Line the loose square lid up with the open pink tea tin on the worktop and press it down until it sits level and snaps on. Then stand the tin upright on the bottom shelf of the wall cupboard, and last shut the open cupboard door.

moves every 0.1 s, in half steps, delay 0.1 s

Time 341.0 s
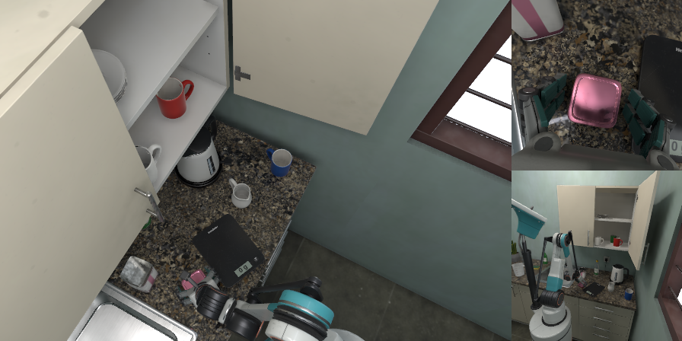C563 R464857321470587538579500561102e531709275

R502498499499500498468
hold
hold
R503498501
hold
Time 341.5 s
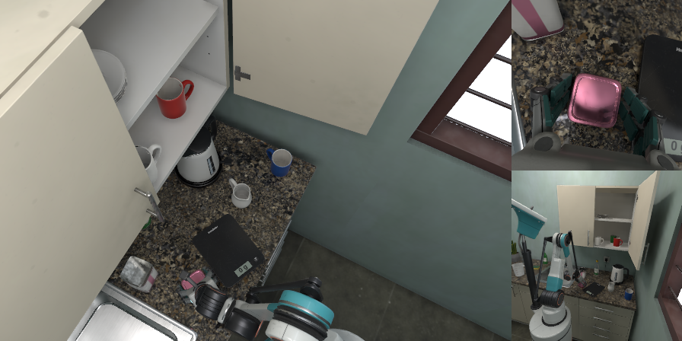C563 R463857321471588538579500561087e531709275

hold
hold
hold
R502482499
R500464500501498502500
R497436499501494502500
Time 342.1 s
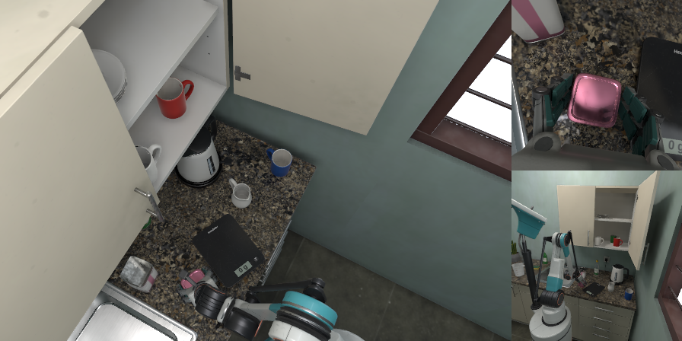C563 R463854321471588538579500561086e532708274

R489414501501490502500
R476402500501482502500
R461400502501474502500
R447406504501468502500
R434416504501466502500
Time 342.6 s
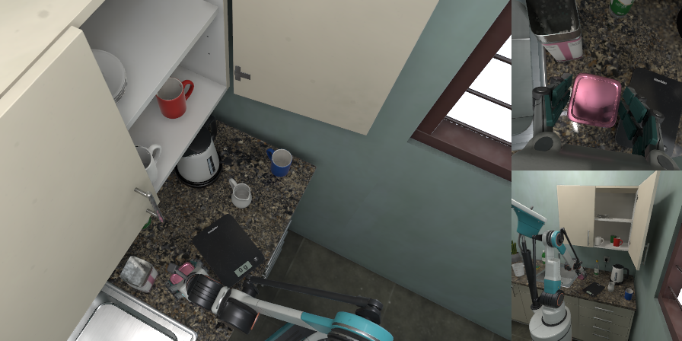C563 R456831322465588532568500574086e554701264

R418436504501466502500
R406456506501466502500
R400474506499468503500
R405488504499472503500
R431494503502480504500
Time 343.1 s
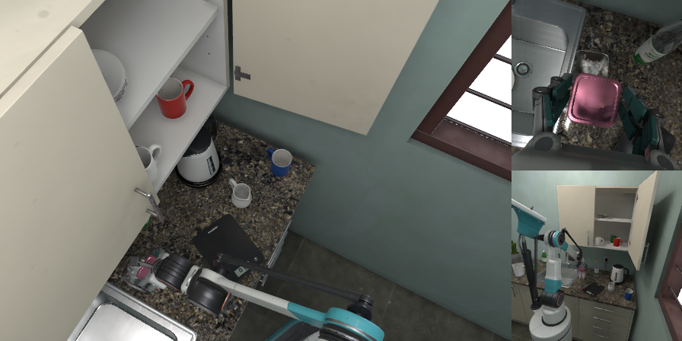C563 R434818323458588520544500590086e551702266

R461496500501488502500
R484496499
hold
R503498501501500502500
R503498501
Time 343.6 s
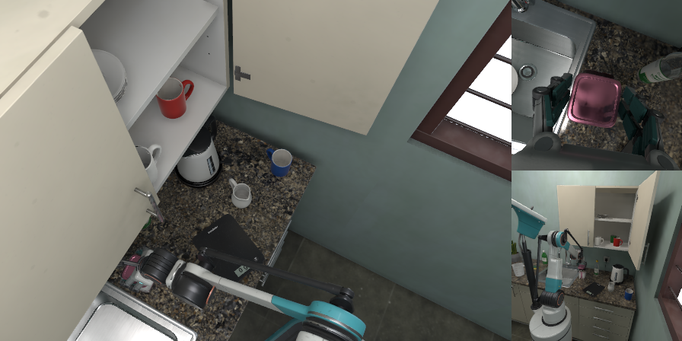C563 R423818323455588516535500594086e544704269

hold
R498502501503500501500
R496506500506500504500
R489514501512500508500
R485518500518500510500
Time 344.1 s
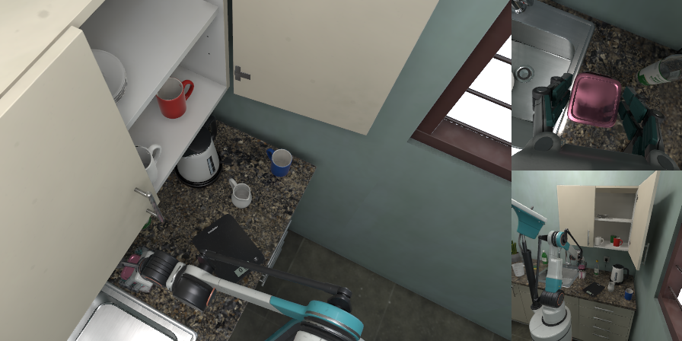C563 R422819324453586519535498594086e543704269

R487514500515502509500
R493510499509502505500
R498514501505500502500
R501518502
R499512507
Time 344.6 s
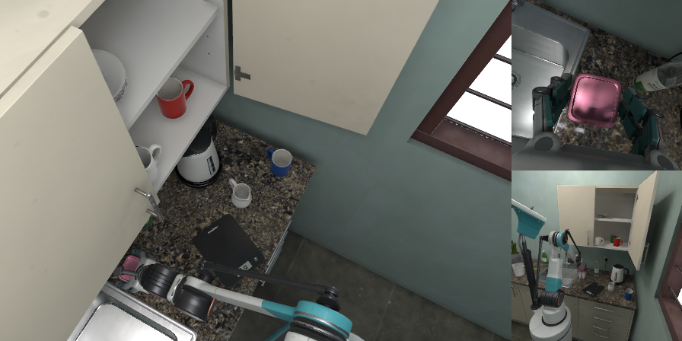C563 R419825324449581528535490593086e538705270

R495504513497500499500
R495504513483500492500
R498508510474500488500
R503512505481500493500
R504512500
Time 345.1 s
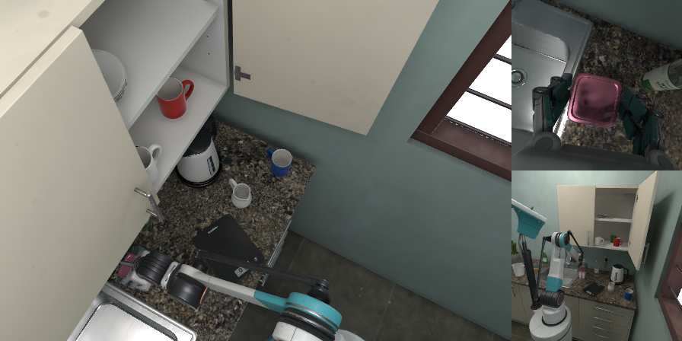C563 R417828327454587518535499594086e534708274

R505512496500500500500
R503516497
R503518501
R503524501
R503526501
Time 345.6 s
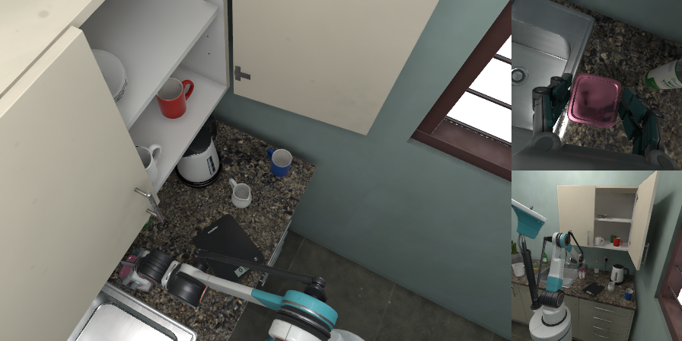C563 R417830326454587517535500594086e532709275

hold
hold
R501514502
R501506502
R503496501
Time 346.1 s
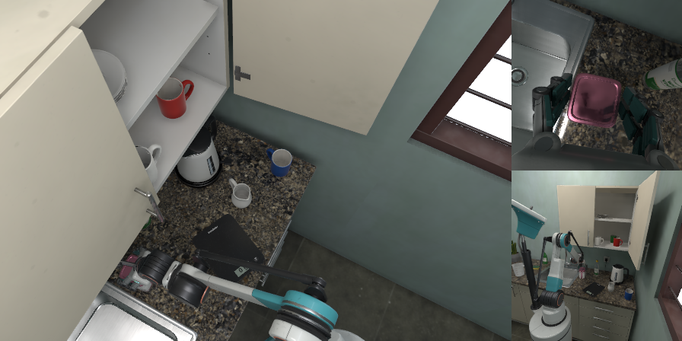C563 R418831326454587517535500594086e532709275

R502488499
R502486499
hold
hold
hold
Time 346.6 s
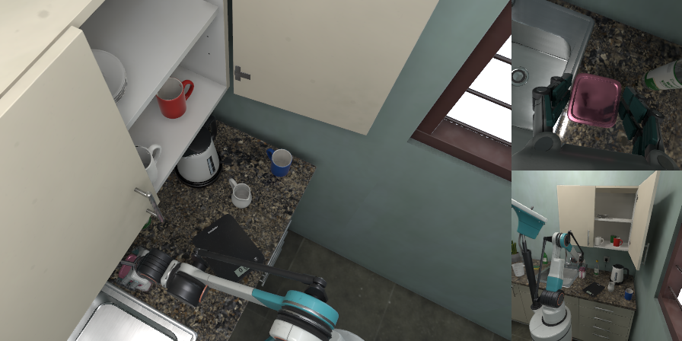C563 R417830326454587517535500594086e533708274

R504502500
R504508500
hold
hold
R502500499
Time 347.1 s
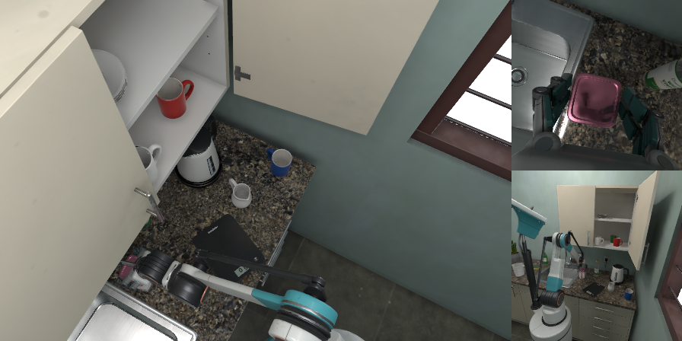C563 R417831326454587517535500594086e532708275

hold
R502500499499500498519
hold
hold
hold
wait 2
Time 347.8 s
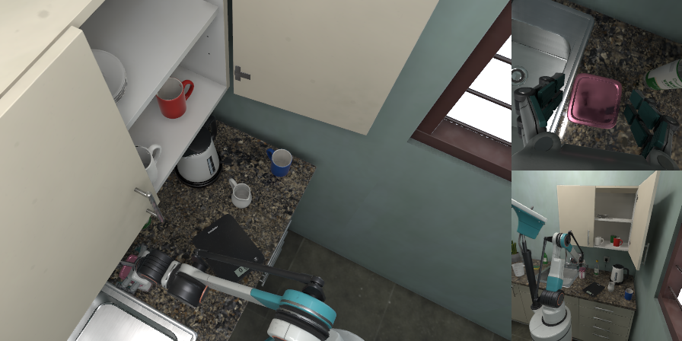C563 R417831326455587517535500594105e532709275

hold
R504498500503500505500
R506502499503500512500
R509506496506500517500
R511510495509500524500
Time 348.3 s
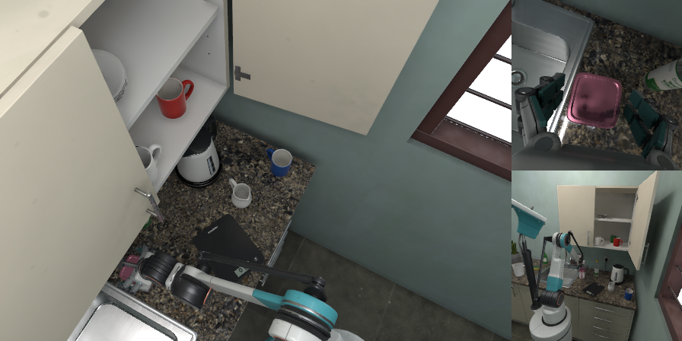C563 R418832326450584518535500594105e532708275

R513510494511500528500
R514508496511500528500
R510506498507500521500
R507502497503500512500
R505500497503500505500
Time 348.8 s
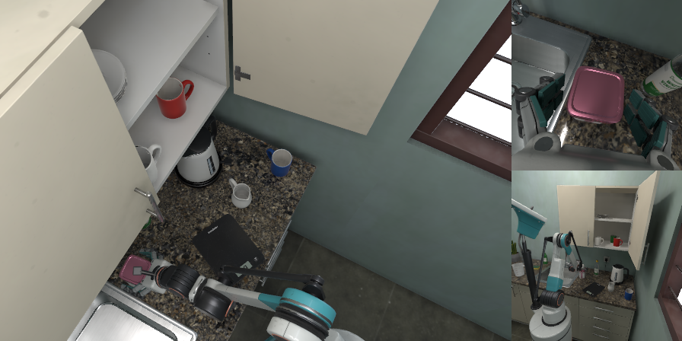C563 R420835325432569525535500594105e531709276

hold
hold
R502498499500500500472
hold
hold
hold
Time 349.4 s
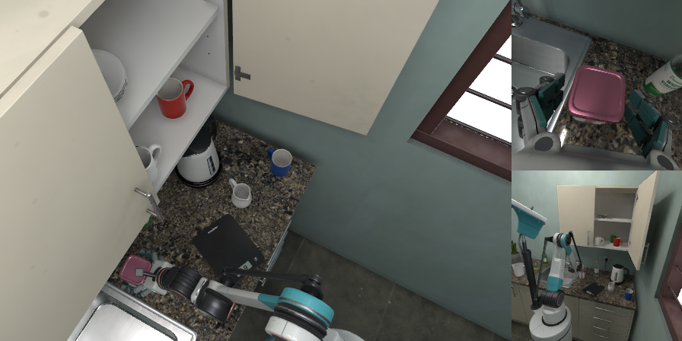C563 R420835325431568526535500594102e531709276

hold
hold
hold
hold
R504482500
R508466498
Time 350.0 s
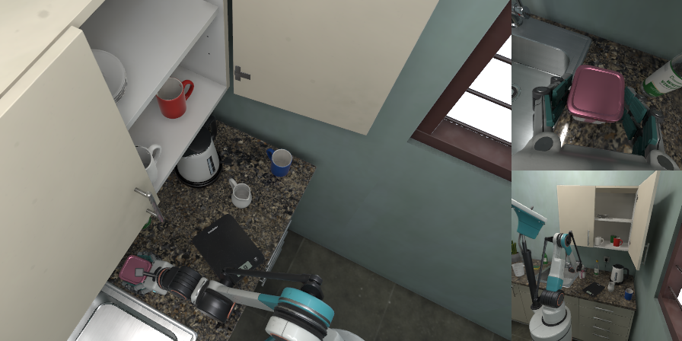C563 R420835325431568526535500594086e531709276

R517438499
R525414502
R535404510
R544406519
R553414529
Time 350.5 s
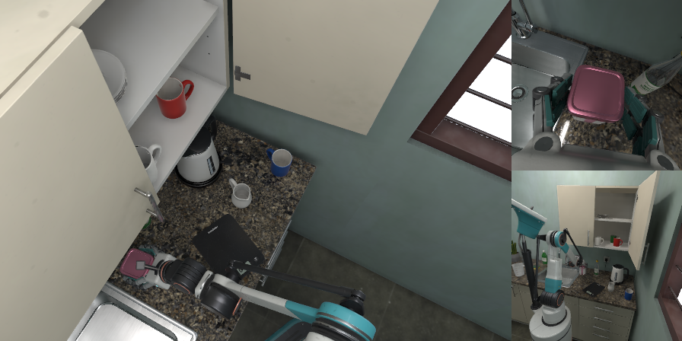C563 R426815326432569525535500594086e548702268

R560420534
R563422537501500502500
R563422537
R563422537
R563424537
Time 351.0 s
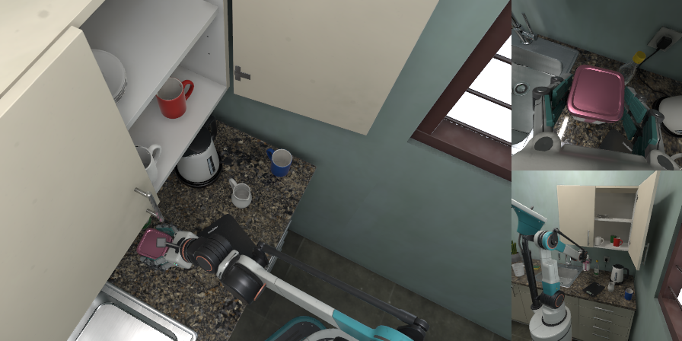C563 R443794336432569525534501594086e570699257

R563424537
R564424539
R562422540
R560420539
R555420539
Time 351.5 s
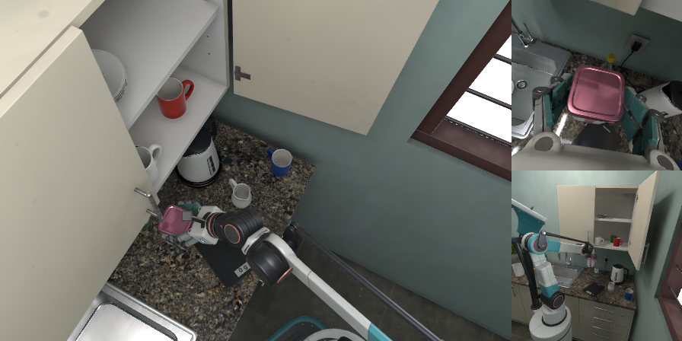C563 R460773347431568525534501594086e581700245

R553418539
R552416542
R550416543
R546414543
R541412541
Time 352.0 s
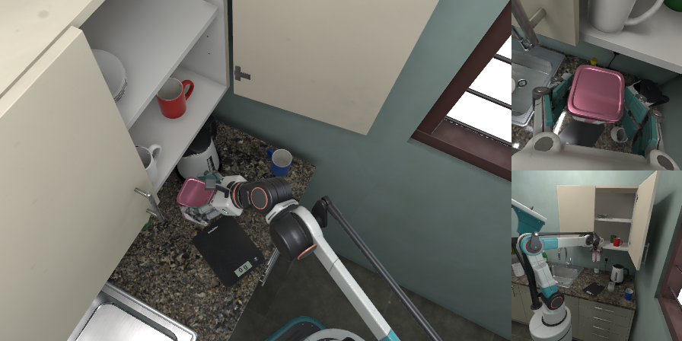C563 R474750358431568525534501594086e582701240

R537412542500498500500
R535410543
R532410545501500502500
R530410541
R526412538
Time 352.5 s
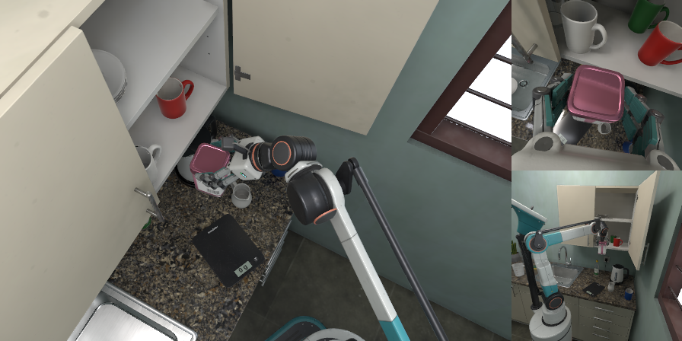C563 R483726370431569524533501594086e577700245

R521418537
R515440528
R510464517
R506482504
R504492498
